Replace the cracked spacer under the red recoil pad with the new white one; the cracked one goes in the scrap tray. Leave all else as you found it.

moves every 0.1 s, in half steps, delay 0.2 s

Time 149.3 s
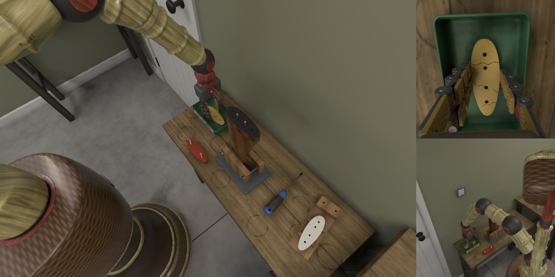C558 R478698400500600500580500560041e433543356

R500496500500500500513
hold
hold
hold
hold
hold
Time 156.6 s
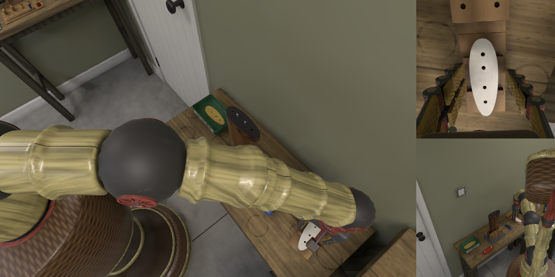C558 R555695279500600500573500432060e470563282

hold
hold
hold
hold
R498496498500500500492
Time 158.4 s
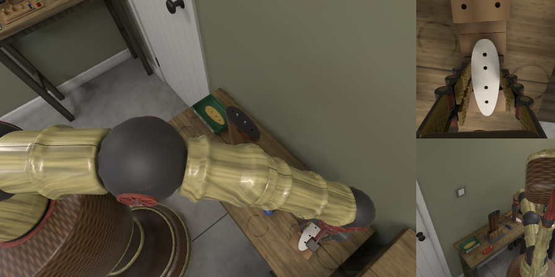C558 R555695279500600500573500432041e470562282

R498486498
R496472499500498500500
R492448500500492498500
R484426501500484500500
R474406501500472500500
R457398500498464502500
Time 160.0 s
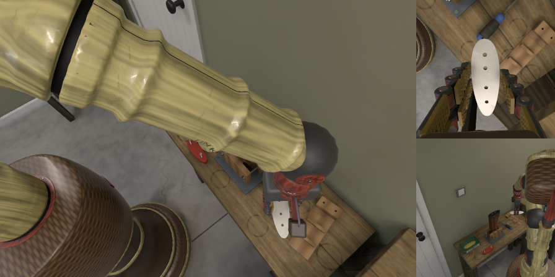C558 R522641288502600500600498504041e440507286

R440424565501456504500
R446426574500456502500
R454430583500458502500
R463436591500462502500
R475446599500470502500
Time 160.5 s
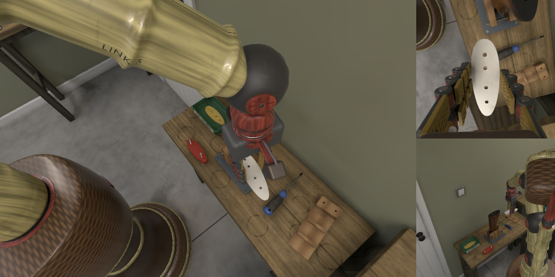C558 R507621304501600500591499542041e422492293

R482458604502478502500
R495476605502488502500
R503494597
R505518576
R506534550
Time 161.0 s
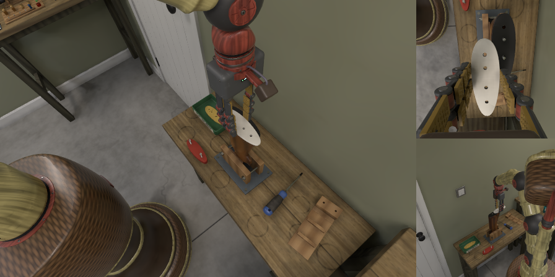C558 R503611330500600500580501559041e415488302

R503532524
R497518507
R496506501
Re510498508
hold
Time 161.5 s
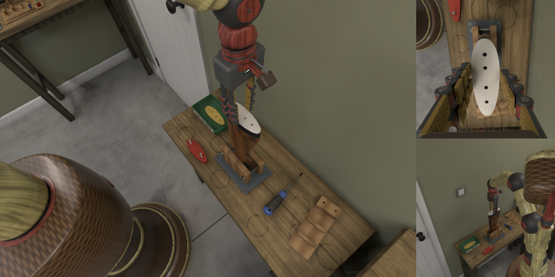C558 R504618340500600500581500559041e420493308

hold
hold
hold
R496498499
R496502499
R498506498
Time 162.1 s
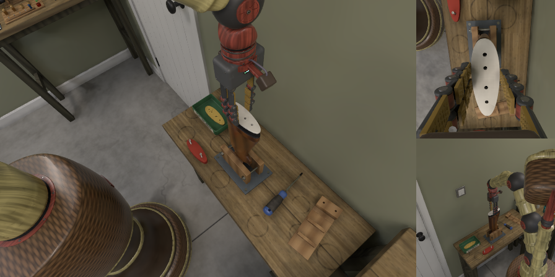C558 R504619340500600500580500559041e421493308

R498508498500500498500
R498508500
R496508501
R496506501
R496508501
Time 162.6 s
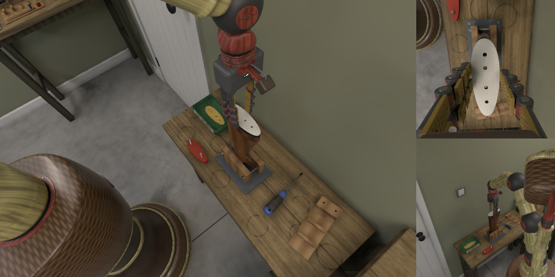C558 R504621340500600500580500559041e422493309

R498508500
hold
R498496500
hold
hold
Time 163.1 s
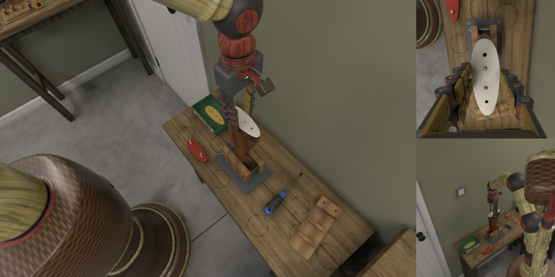C558 R504623340500600500580500559041e422494309

hold
hold
hold
R496496501500500500519
hold
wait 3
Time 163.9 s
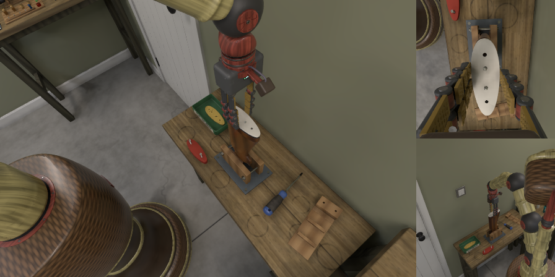C558 R504623340500600500580500559041e422494309

hold
hold
hold
hold
hold
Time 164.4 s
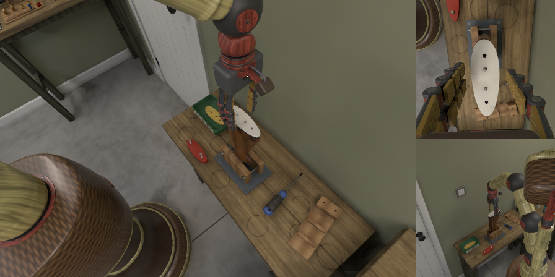C558 R504623340500600500580500559060e422494309

R496484499
R491468498
R477448497
R456440497502500500504
R428450498
R406474501
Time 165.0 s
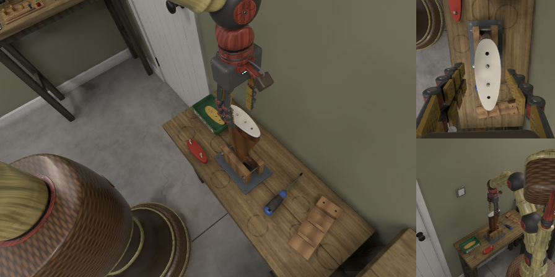C558 R502617340500600500580500559060e419491308

R397506507
R401534514
R410560520
R422574528
R435586532
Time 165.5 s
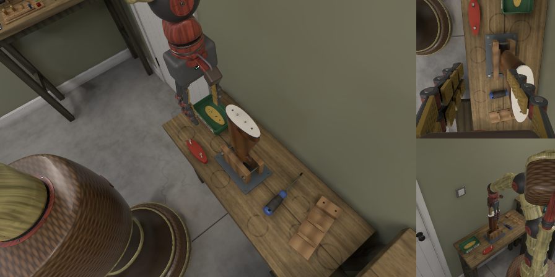C558 R477616342501600500580499559064e401483305

R447592531
R459598531
R469602531
R477606529
R485608526
